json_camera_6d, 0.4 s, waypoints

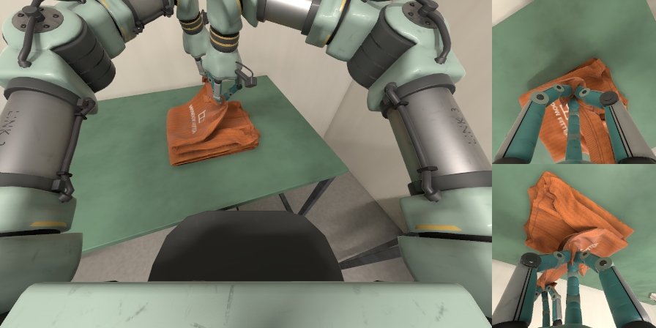R -75 -196 485, -19 41 89, -94 20 -29, 0, tips 0 -13 142, 3 3 145, -6 1 147. L -132 -331 588, 7 27 96, 94 -33 2, 3, tips 0 9 146, 10 -6 147, -8 -5 146. Base. Head 0 52. Camera 1273, 0 -61 -79
{"right": {"position": [-0.075, -0.196, 0.485], "rotation": [0.298, 0.891, -0.343, -0.936, 0.203, -0.286], "gripper": 0.000, "thumb": [0.000, -0.013, 0.142], "index": [0.003, 0.003, 0.145], "middle": [-0.006, 0.001, 0.147]}, "left": {"position": [-0.132, -0.331, 0.588], "rotation": [-0.326, -0.903, 0.280, 0.943, -0.333, 0.024], "gripper": 0.003, "thumb": [0.000, 0.009, 0.146], "index": [0.010, -0.006, 0.147], "middle": [-0.008, -0.005, 0.146]}, "base": [0.000, 0.000, 0.000], "head": [0.000, 0.909]}

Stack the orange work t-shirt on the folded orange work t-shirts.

{"right": {"position": [-0.102, -0.188, 0.479], "rotation": [0.298, 0.891, -0.342, -0.936, 0.203, -0.287], "gripper": 0.040, "thumb": [0.000, 0.011, 0.127], "index": [-0.030, -0.018, 0.109], "middle": [0.033, -0.019, 0.106]}, "left": {"position": [-0.161, -0.322, 0.582], "rotation": [-0.327, -0.902, 0.281, 0.942, -0.333, 0.025], "gripper": 0.043, "thumb": [0.000, -0.023, 0.122], "index": [-0.028, 0.017, 0.109], "middle": [0.029, 0.016, 0.109]}, "base": [0.009, -0.023, 0.000], "head": [-0.003, 0.908]}
